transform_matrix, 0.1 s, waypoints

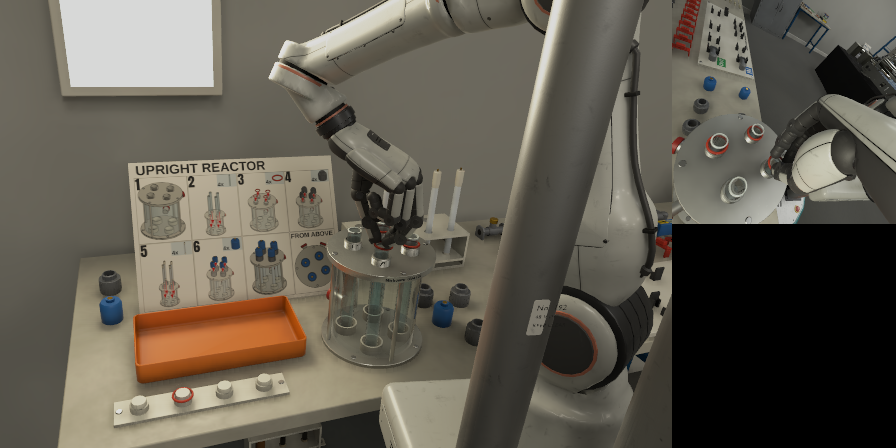R 398 149 244, 0 -4 -100, -39 -92 3, 3, tips 21 55 176, 34 79 178, 9 78 177, -14 57 94, -30 55 85. Base. Camera -405 374 642, 89 -16 -42, -15 -99 7
matrix: 0.922 -0.388 -0.001 0.398 -0.388 -0.921 -0.037 0.149 0.013 0.035 -0.999 0.244; gripper: 0.003; thumb: 0.021 0.055 0.176; index: 0.034 0.079 0.178; middle: 0.009 0.078 0.177; ring: -0.014 0.057 0.094; little: -0.030 0.055 0.085
base: 0.000 0.000 0.000

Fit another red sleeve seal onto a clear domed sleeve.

matrix: 0.922 -0.387 -0.013 0.397 -0.387 -0.920 -0.065 0.148 0.014 0.065 -0.998 0.232; gripper: 0.000; thumb: 0.022 0.062 0.174; index: 0.033 0.075 0.176; middle: 0.009 0.076 0.176; ring: -0.014 0.057 0.091; little: -0.030 0.056 0.082
